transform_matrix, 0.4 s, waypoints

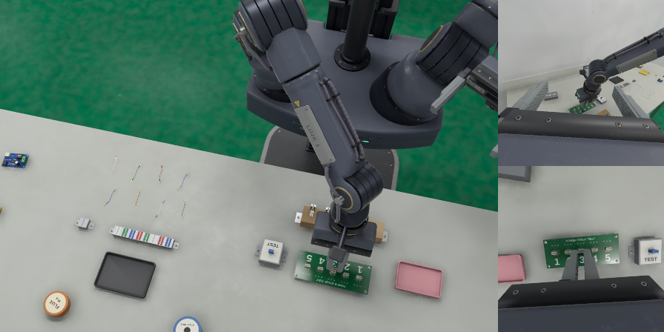R 512 50 48, 30 0 -96, 0 -100 0, 9. L 325 205 319, 82 -55 -16, -56 -83 -4, 110. Camera 876 -5 1102, -45 -14 -88, -24 97 -3
right matrix: 0.955 -0.002 0.296 0.512 -0.002 -1.000 0.000 0.050 0.296 -0.001 -0.955 0.048; gripper: 0.009
left matrix: 0.112 -0.558 0.822 0.325 -0.121 -0.829 -0.546 0.205 0.986 -0.038 -0.160 0.319; gripper: 0.110

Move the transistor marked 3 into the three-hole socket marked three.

right matrix: 0.955 -0.002 0.297 0.512 -0.002 -1.000 0.001 0.050 0.297 -0.002 -0.955 0.046; gripper: 0.000
left matrix: 0.112 -0.558 0.822 0.324 -0.121 -0.829 -0.546 0.205 0.986 -0.039 -0.160 0.319
